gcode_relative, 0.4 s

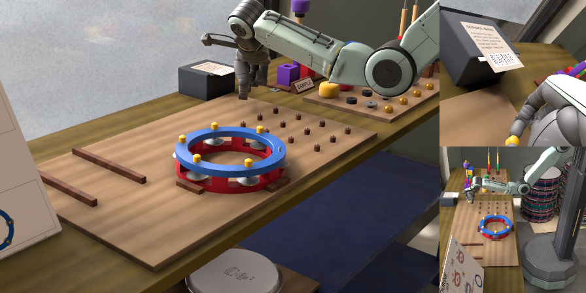R 732 -48 816, 1 0 -100, 41 -91 0, 2, tips 22 40 128, 25 68 131, 8 52 79, -13 50 70. Camera -97 1175 1320, 55 -74 -40, -80 -60 1

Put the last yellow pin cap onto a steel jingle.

G91 G1 X-62.4 Y63.6 Z12.5 A0.2 B0.3 C15.8 S0.0
